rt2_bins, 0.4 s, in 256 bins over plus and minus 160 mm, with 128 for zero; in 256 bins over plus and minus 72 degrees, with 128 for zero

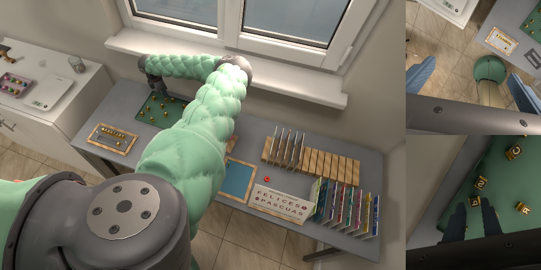R 864 -45 834, 9 -17 -98, -88 -48 1, 23. L 678 425 1415, 0 0 -100, 0 -100 0, 110. Base. Camera 46 -337 1783, 51 7 -85, 7 -100 -4

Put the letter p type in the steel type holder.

0 128 128 118 128 128 128 202 127 128 128 128 128 128 0 128 128 128
